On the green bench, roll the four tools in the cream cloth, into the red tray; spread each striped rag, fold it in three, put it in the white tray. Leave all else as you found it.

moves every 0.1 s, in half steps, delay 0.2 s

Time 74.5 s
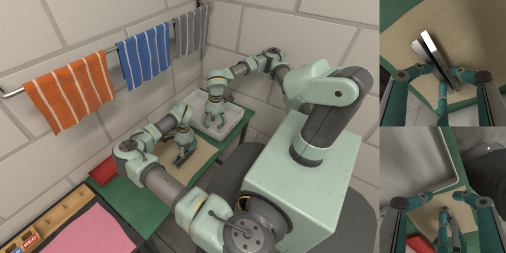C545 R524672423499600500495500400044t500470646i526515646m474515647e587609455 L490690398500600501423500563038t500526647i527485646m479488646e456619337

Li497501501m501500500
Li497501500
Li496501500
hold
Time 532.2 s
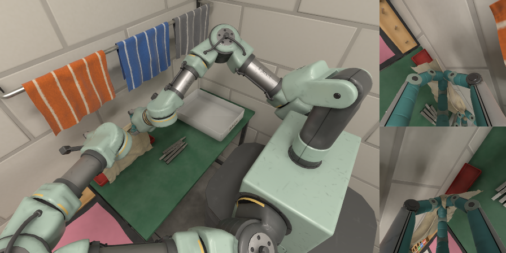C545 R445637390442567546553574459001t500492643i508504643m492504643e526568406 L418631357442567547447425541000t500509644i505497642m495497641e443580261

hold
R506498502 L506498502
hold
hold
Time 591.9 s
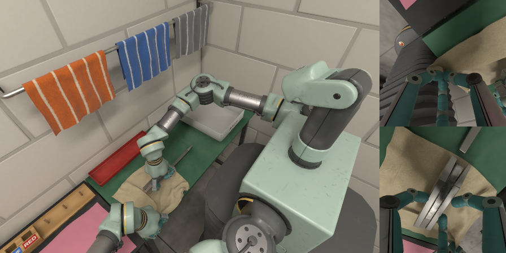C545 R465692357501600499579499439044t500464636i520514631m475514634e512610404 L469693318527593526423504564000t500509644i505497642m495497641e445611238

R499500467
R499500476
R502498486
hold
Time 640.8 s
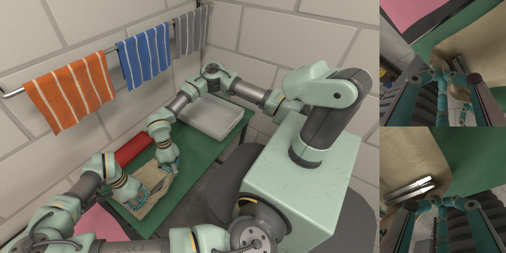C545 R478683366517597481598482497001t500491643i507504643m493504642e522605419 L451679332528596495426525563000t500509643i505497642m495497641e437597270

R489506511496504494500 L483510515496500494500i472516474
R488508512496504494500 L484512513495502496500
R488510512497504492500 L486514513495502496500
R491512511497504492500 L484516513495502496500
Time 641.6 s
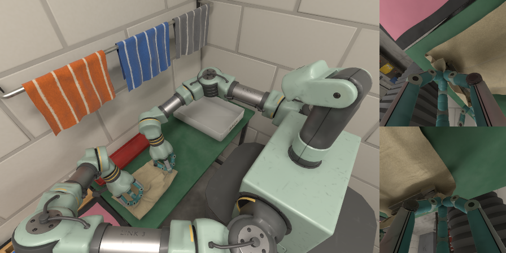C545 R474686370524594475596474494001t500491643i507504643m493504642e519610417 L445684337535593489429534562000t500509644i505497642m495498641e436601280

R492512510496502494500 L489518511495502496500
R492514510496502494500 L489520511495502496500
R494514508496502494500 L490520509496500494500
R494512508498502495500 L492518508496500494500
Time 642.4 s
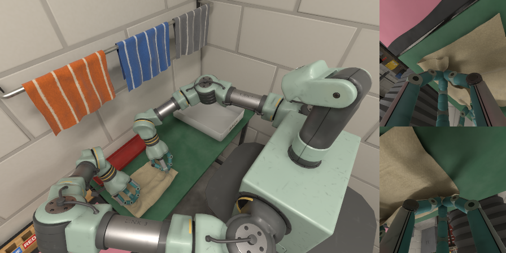C545 R471691372530591471594467493001t500491643i507504643m493504642e516615412 L441691340541590484432541561000t500509644i505498642m495498641e436606288

hold
hold
hold
hold
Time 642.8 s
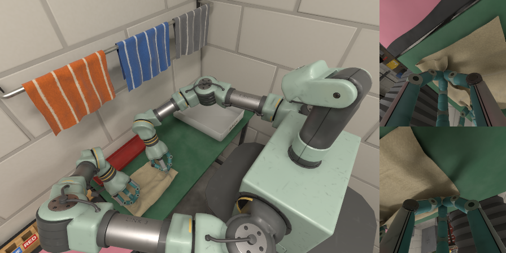C545 R470692373530591471594466493001t500491643i507504643m493504642e516616412 L441691340541590484432542560000t500509644i505498642m495498641e436607289

R504498500 L503498499
R504500500 L505500498
R504504502 L506504496
R506508502 L506506496502500501500
R506508502502502501500 L506508496
R506508502 L506508496501500503500
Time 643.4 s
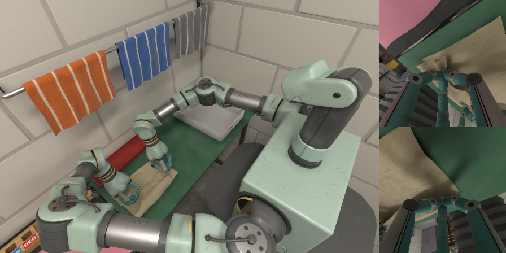C545 R470693373530591471594466493001t500491643i507504643m493504642e516616412 L441692339541590484432542561000t500509644i505498642m495498641e436607288

R506506502 L506506496501500503500
R506506502 L506504496
hold
hold
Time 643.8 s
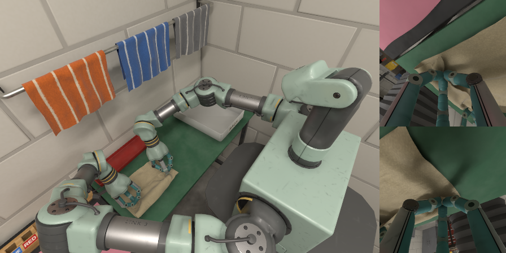C545 R471694373530591471594467491001t500491643i507504643m493504642e517617412 L442694339540590485432540561000t500509644i505498642m495498641e436608287

L503498499
hold
hold
R504496502501500503500t500520487i474485477m526485478 L500496500501500503500t500478485i475514477m524513480
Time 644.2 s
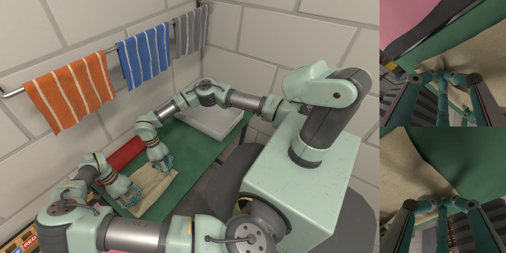C545 R471695373530591471594467491001t500491643i507504643m493504642e517617412 L442694339540590485432540561000t500509644i505498642m495498641e436608287

R504494502502500505500t500508495i487492491m513493491 L498496499t500489494i488506491m512506493
R502492505503500508500t500493502i504503501m496503501 L496492498504500506500t500506501i506496502m494495504
R503490508505500509500t500489504i511506504m490506504 L494492498504500506500t500509503i511493504m489492506
R502488510508504508500t500485504i514509504m486509504 L492490499505498509500t500515502i517489504m483489506
R502488510508506508500t500490503i511507504m488507504 L490488498504498510500t500508502i510493503m489493504
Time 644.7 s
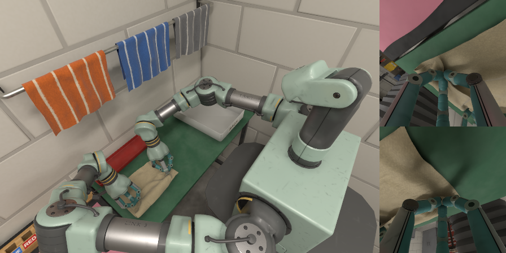C545 R471694374527592472595469491005t500488643i509504643m491504643e518616414 L441694338538591486431538561002t500512645i507497643m494497642e436607286

R502486512508508508500t500493500i507505501m492505501 L490486498504498510500t500507500i508495501m491495501
R503486514508508508500t500497500 L488486497504500510500t500503500m496498500
R503486514508508508500t500497500i503502500m497502500 L487488499504500510500t500504500i504498500m496498500
R502486512510508508500t500496500i504502500m497502500 L488486502505498513500t500504500i503498500
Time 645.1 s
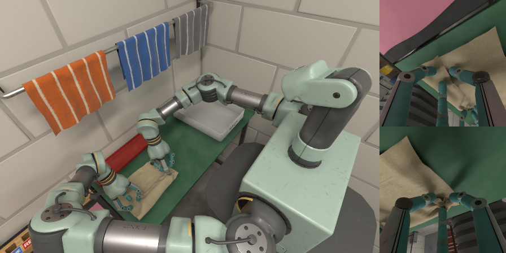C545 R470693376522594476596474486033t500476647i521512647m479512647e519613417 L439693338533594489428533562031t500523647i520488647m480488647e436605283

R498486510510510508500 L488486502505498513500t500504500i504498500m497498500
R498486510508510506500t500497500i503501500m497502500 L491486501504498510500t500504500m497498500
R496486509508510506500t500498500m498501500 L491486501502500510500
R496486509507510505500 L492486503502500510500t500501500
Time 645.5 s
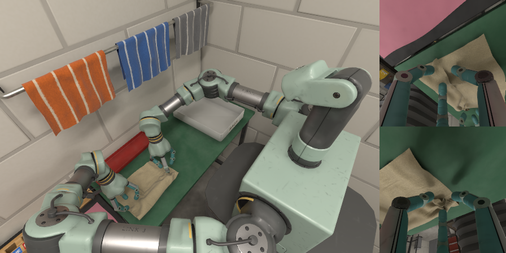C545 R470691378516597480596479480041t500472647i524514647m476514646e521611419 L436691338527596492426526562040t500528647i524486647m476486647e436603281

R494484508508510508500 L492484503504500510500
R495484507506510507500 L492484503504498510500
R495484507508510508500 L492482503504498510500
R495484507508510508500 L494482504504498510500
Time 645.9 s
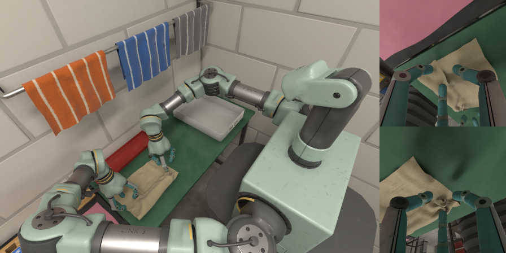C545 R468689380512598483595484474044t500470647i526515647m474515647e522608420 L434689339521598494424520562043t500530647i525485647m474485647e436601279

R494482508508510508500 L494482504504500510500
R494482508506510507500 L494484504502500510500
R494484508507510505500 L494484504503500508500
R495486507507510505500 L494484504503500508500
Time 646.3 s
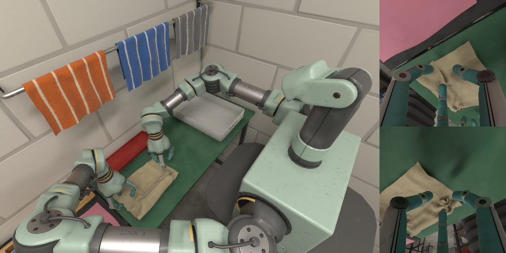C545 R467686381507599487594489467044t500470647i526515647m474515647e522606420 L432686340515599497423514562043t500530647i525485647m474485647e436599278

R498488506 L496486505503500508500
R498490504503504503500 L498488504
hold
R501496503501502503500
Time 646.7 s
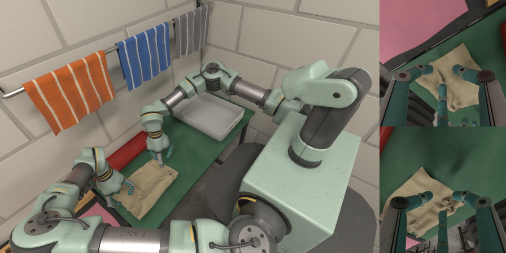C545 R465684382504599490592492462044t500470647i526515647m474515647e522604420 L430684340511599498422509562043t500530647i525485647m474485647e436598277

hold
hold
hold
R502498501t500499500i501501500m499501500 L502500501t500501500i501499500m499500500
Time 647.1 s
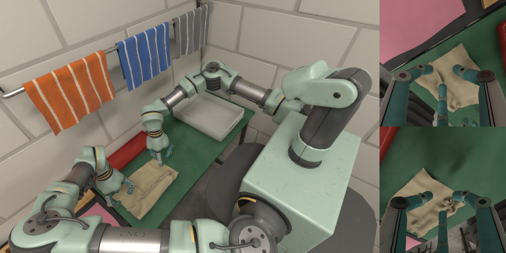C545 R465684382503600491592494461044t500470647i526515647m474515647e523604420 L430684341510599499422509562043t500530647i525485647m474485647e436598277

R497502503 L499502502502502501500
R491506505 L493506506502504501500
R486508507 L491508507502508501500i501500500
R484510508 L487510510502508501500
R481512509499500502500 L487510510504510502500
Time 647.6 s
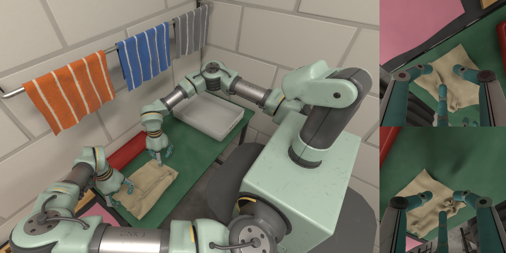C545 R463685383503600491592494461046t500469647i527515647m473516647e522605420 L429685341510599499424508564045t500531647i526485647m474485647e436599278

R479512509 L486510512504510500500
R479512509 L486512512504510500500
R478512510 L485512511503510499500
R478512510499502502500 L485512511504510502500
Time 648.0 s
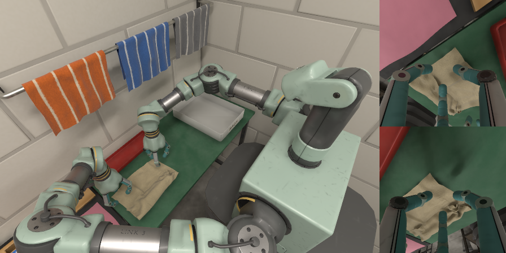C545 R460687385502599490592494461046t500469647i527515647m473516647e520607417 L426687343510599500427507568045t500531647i527485647m474485647e436601280

R481512509 L487512510504510502500
R484510508 L487510510504508502500
R486508507 L491506507502506501500
R490504504 L493504506502504501500
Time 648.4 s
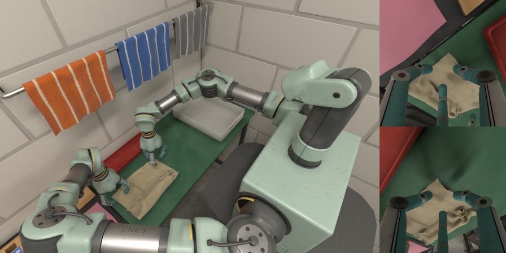C545 R456690386502599490592494461046t500469647i527516647m473516647e518610415 L423690345510599502431506572045t500531647i527485647m474485647e436603281

L498502504500504500500
hold
R504498502
R504498502
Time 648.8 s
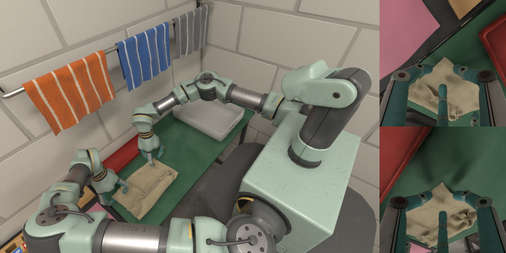C545 R453691387502599490592494461046t500469647i527516647m473516647e517611414 L422691346510599502433505574045t500531647i527485647m474485647e436604283

hold
hold
R503500499 L504498500
R503502499 L504502502
R502508501499500502500 L504506502
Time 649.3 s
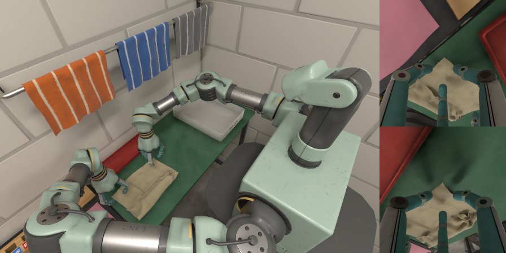C545 R453691387502599490592494461046t500469647i527516647m473516647e517611414 L422691346510599502434505574045t500531647i527485647m474485647e436604283

R501510503 L501508503
R503512503 L501510503
R502510501 L501510503
R502510501 L501508503
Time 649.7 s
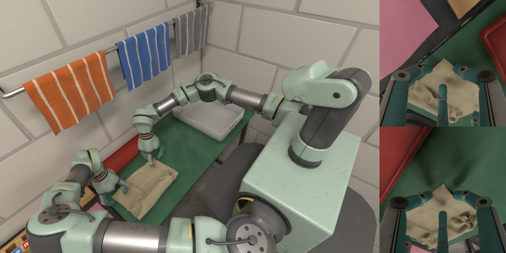C545 R453693387501599489592495461046t500469647i527516647m473516647e517613414 L422693346510599502434505574045t500531647i527485647m474485647e436605283

R502506501 L501506503
hold
R504500500
hold
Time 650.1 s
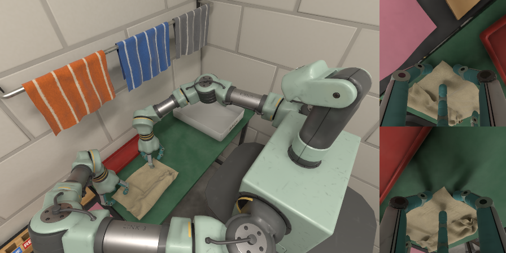C545 R453695387501599490592495461046t500469647i527516647m473516647e517614413 L421695347510599502434505575045t500531647i527485647m474485647e436606284

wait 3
L504498500
R504500500 L504500500
R504502500 L504502500
R504504500 L503502499
R504504502 L503502499
